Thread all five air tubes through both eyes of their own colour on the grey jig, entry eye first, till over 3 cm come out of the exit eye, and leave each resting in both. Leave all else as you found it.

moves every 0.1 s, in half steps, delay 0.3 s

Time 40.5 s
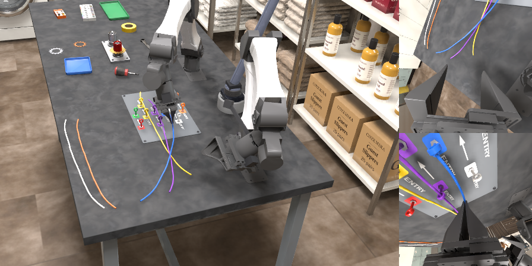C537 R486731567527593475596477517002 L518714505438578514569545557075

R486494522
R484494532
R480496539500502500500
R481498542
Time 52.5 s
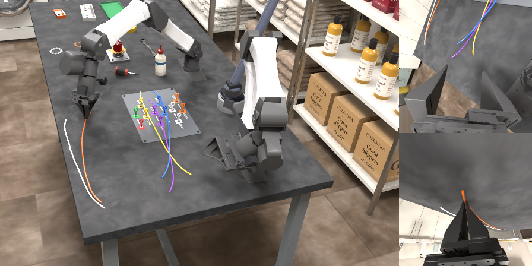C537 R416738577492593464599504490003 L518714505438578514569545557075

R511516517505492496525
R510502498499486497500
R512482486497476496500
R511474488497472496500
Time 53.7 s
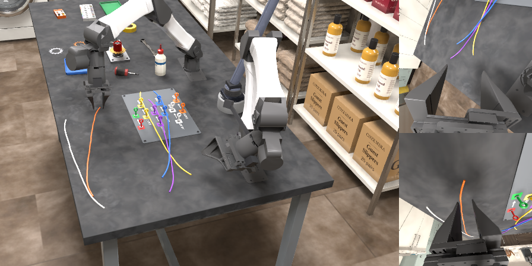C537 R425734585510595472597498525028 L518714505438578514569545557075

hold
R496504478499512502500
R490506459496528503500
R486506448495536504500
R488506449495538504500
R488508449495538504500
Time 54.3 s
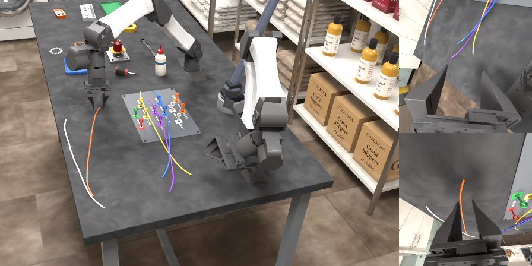C537 R424734582508595471598498520028 L518714505438578514569545557075

R488510453496536503500
R492518471499522502500
R497524489502510501500
R502528501504502497500
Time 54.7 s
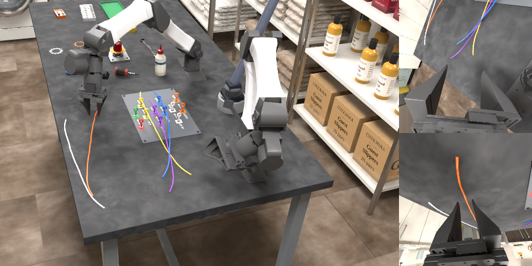C537 R422735573497594467600501495028 L518714505438578514569545557075

R502528501504500497492
R504528500504500497500
R503526504504500497488
R506530501506500496500
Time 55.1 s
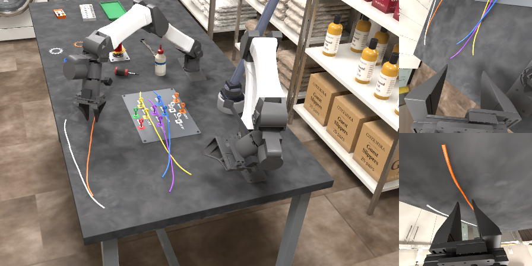C537 R421738571495595468599501487028 L518714505438578514569545557075

R497532505506500501494
R496534507
hold
R496536507507500499500
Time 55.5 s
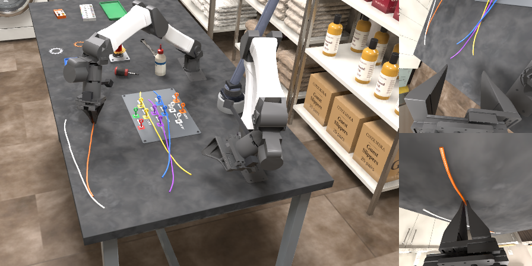C537 R423739571498595469599499488006 L518714505438578514569545557075

hold
R495536506
hold
hold
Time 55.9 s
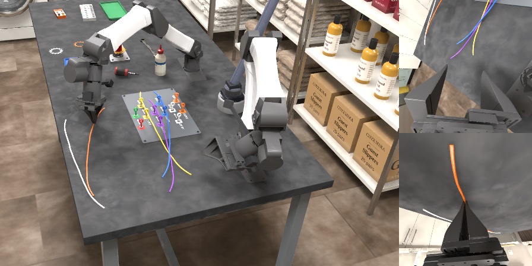C537 R423739571497595469599499488002 L518714505438578514569545557075

R512508504504498497500
R529480504502496496500
R552452504502494496500
R571426498500492496500
R583418496496490495500
R592426496496488495500
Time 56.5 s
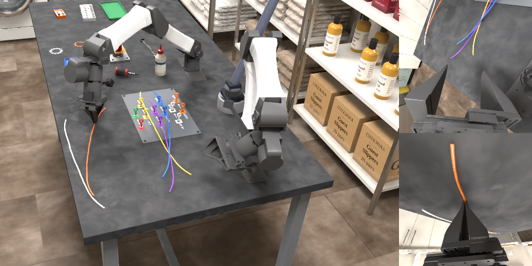C537 R426738571500595470599497489002 L518714505438578514569545557075

R601454496496486494500
R607480492497486492500
R615492494501484489500
R618492493501484489500
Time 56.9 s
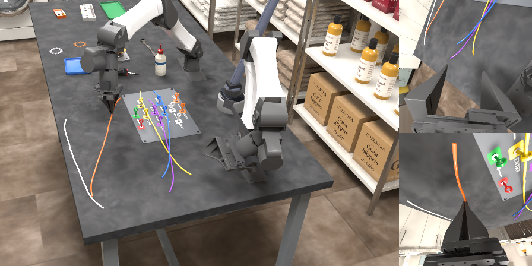C537 R442725570505595468600494497002 L518714505438578514569545557075

R614488493501484489500
R613488495501486489500
R615494496501484489500
R618498498501484489500
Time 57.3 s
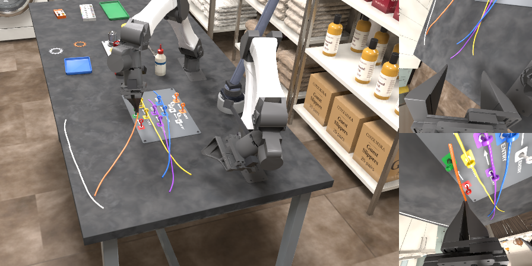C537 R465724568515594470599487508002 L518714505438578514569545557075

R618502498501484489500
R613506499500486491500
R592516505499488493500
R570524509498492495500
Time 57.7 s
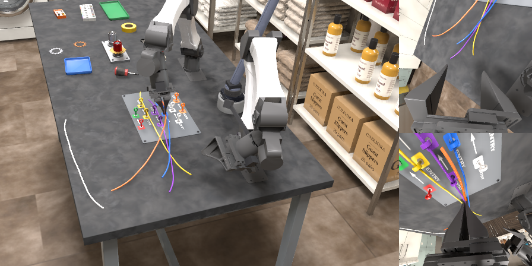C537 R484723567523593472597481517002 L518714505438578514569545557075

R543526509
R520522508499498497500
R504512509
R495504509498500499500
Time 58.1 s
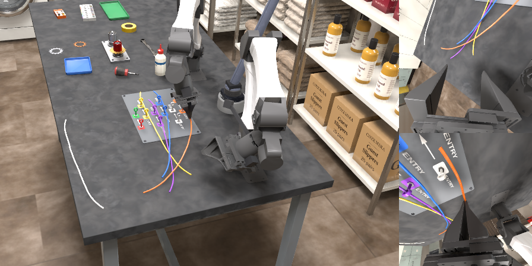C537 R502727568530592475594476525002 L518714505438578514569545557075

R496498507
hold
hold
hold
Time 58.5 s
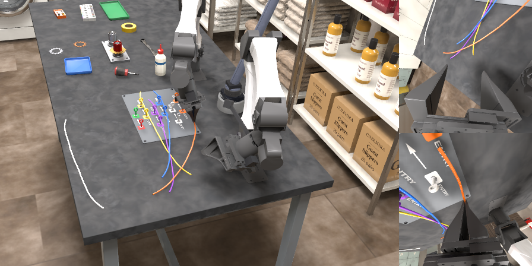C537 R504731570531592475594476526002 L518714505438578514569545557075

hold
R495492504
R493492510
R494492512
R497494510
R499496506
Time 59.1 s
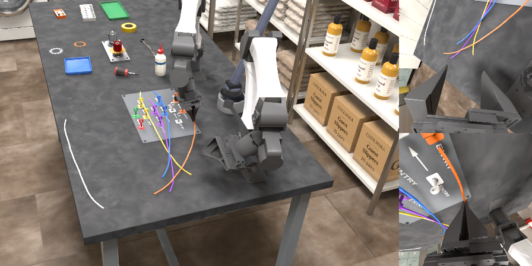C537 R504731571531592475594476526002 L518714505438578514569545557075

R497498505
R493498510499500502500
R487498516
R483502525504502502500
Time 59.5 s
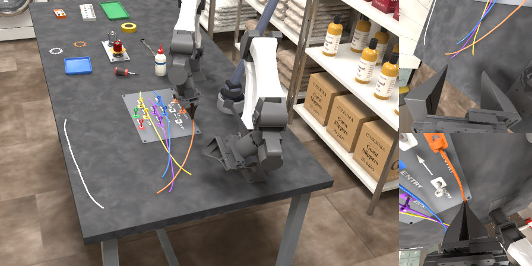C537 R503730573531592475594476525002 L518714505438578514569545557075

R477504536505504503500
R478504543507504504500
R481502546505502503500
R484500539504502502500
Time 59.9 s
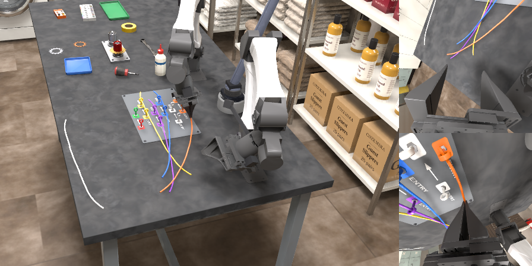C537 R500731577529593476594476524002 L518714505438578514569545557075

R488500532504502502500
R491498522
R492498516499500502500
hold
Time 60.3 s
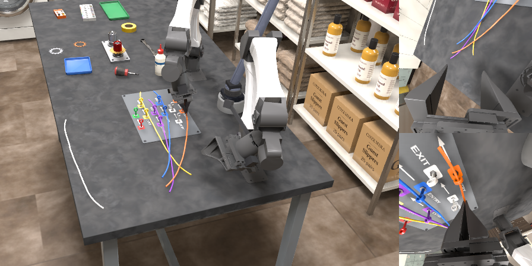C537 R497732584528594479595477522002 L518714505438578514569545557075

hold
hold
hold
hold
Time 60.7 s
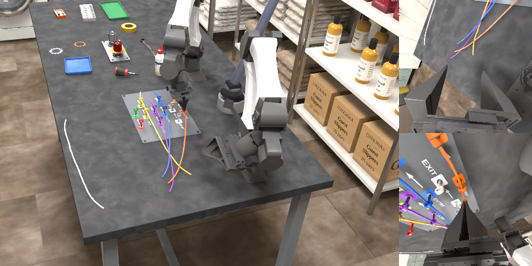C537 R496732587527594480595477521002 L518714505438578514569545557075

R499498506
R500498509
R497498510
R495498506
R497498505
R496498507
